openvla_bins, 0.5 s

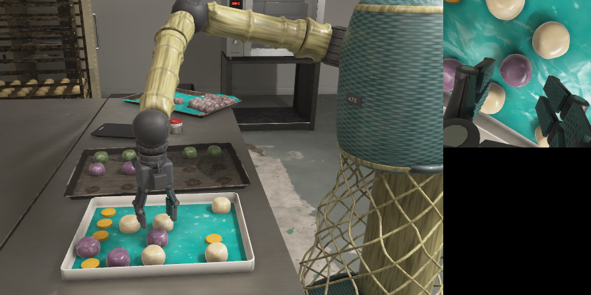R -163 170 1002, -1 93 36, 89 -16 42, 65. Base. Camera 614, 1 -93 -37

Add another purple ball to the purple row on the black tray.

126 161 141 128 128 128 147 128 128 128
